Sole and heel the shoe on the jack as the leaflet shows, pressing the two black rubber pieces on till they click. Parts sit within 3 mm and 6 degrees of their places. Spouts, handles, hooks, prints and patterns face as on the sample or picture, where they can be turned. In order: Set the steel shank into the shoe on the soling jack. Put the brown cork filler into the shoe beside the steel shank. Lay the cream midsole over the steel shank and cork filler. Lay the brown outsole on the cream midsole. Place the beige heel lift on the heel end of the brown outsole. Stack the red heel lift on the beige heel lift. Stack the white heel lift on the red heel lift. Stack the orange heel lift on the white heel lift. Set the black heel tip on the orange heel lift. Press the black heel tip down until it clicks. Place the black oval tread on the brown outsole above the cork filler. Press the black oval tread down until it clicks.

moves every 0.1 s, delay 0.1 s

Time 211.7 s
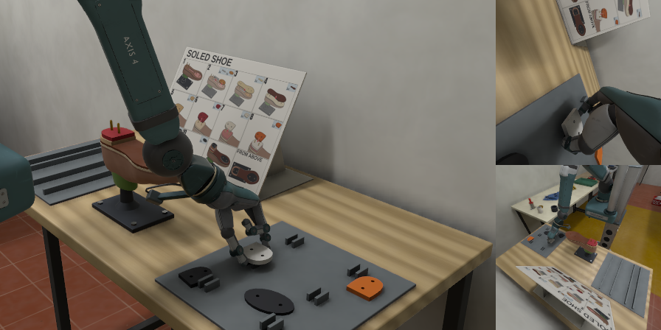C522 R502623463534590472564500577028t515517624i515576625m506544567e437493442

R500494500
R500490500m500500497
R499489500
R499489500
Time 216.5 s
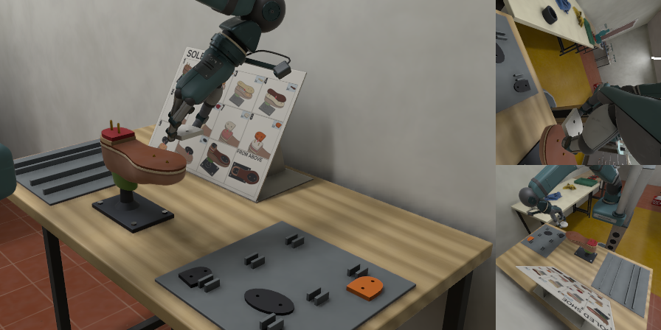C522 R469575484465590527440500420028t515517624i515576625m506545563e423497463

B431500499
B431500498
B434500498
B439500499
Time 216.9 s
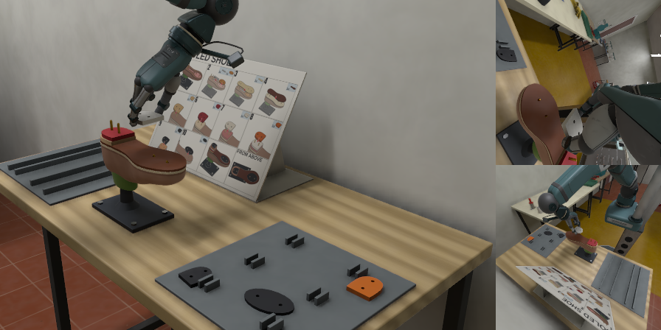C522 R449575505466590527439500421028t515517624i515576625m506545563e404497483

B446500499
B456500499
B467500499
B479500500
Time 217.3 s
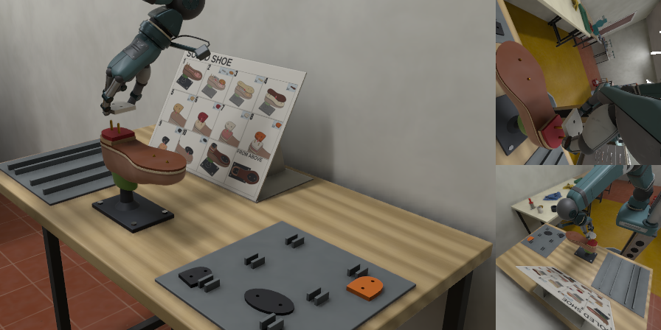C522 R436575518466590527439500421028t515517624i515576625m506545563e391497497

hold
hold
hold
hold
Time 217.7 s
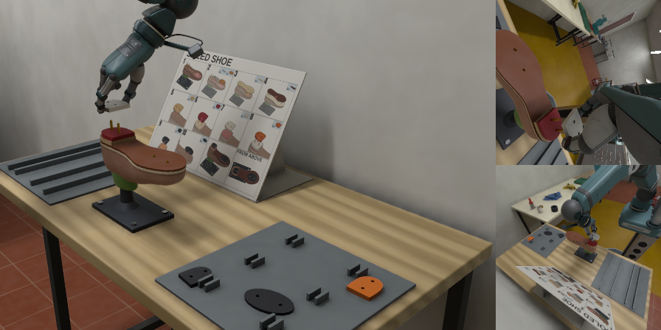C522 R435575519466590527439500421028t515517624i515576625m506545563e389497498

hold
R501507499499501500500
R502514498499501501500
R502515498499501501500
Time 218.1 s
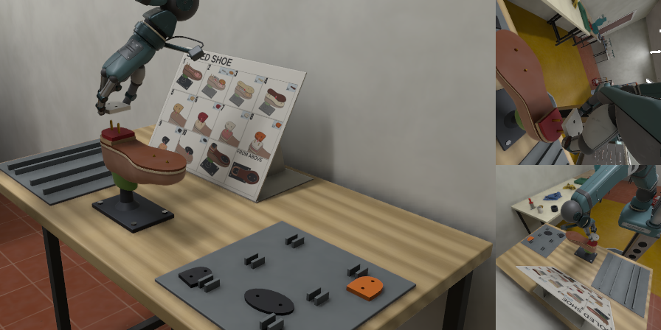C522 R435578519465590526438499421028t515517624i515576625m506545563e390499498

R501511499
R500506499
hold
hold
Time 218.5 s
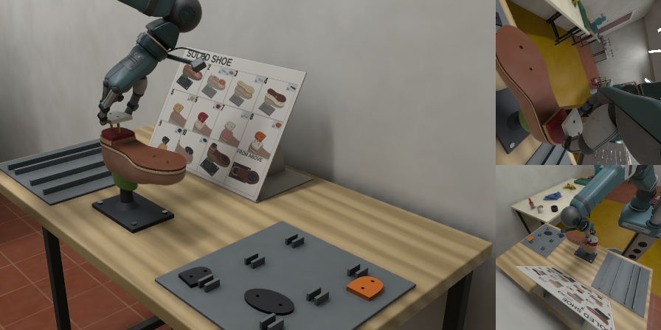C522 R435581519465590526438499422028t515517624i515576625m506545563e391501499

hold
R500500500
R500502500499501500500
R500503500
R500503500500500500500
R500502500
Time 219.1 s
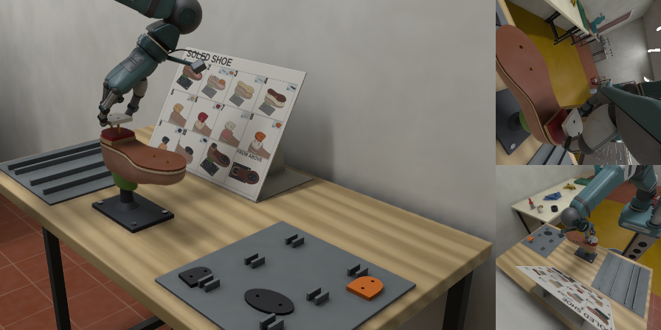C522 R435582519465590525437498422028t515517624i515576625m506545563e392501499

R500502499
R500502499
R500502500
R500502500
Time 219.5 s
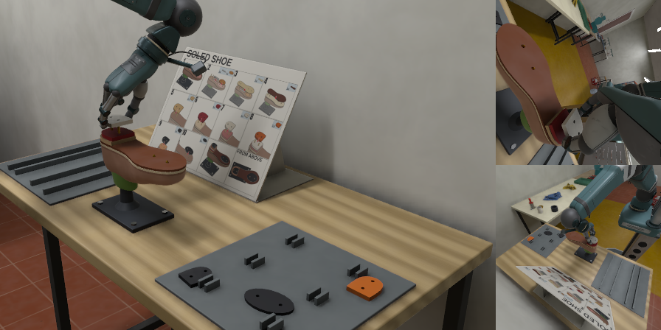C522 R435582519465590526438498422028t515517624i515576625m506545563e392501499

hold
hold
hold
R500503500
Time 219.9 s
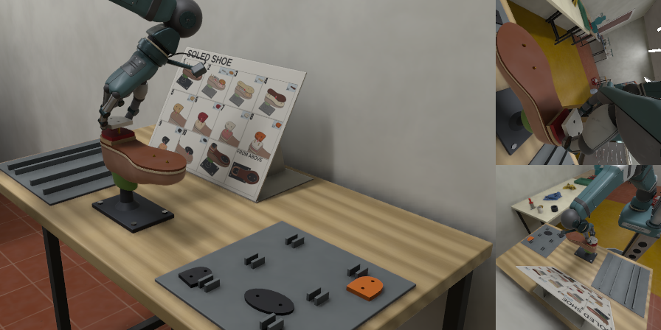C522 R435583519465590526438498422028t515517624i515576625m506545563e392502499

R500507500
R500510500
R500509500
R500506500
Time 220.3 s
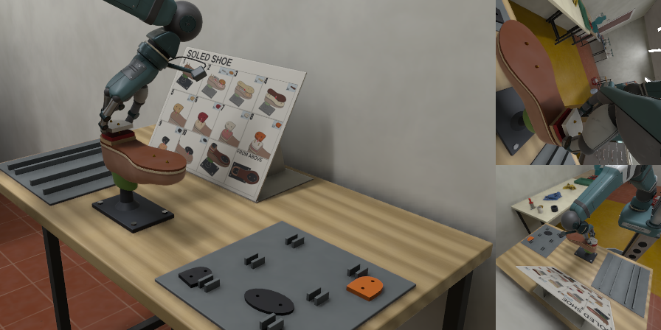C522 R435586519465590526438498422028t515517624i515576625m506545563e393503499

hold
hold
Rt502512498i501487498
Rt500504500i500496500
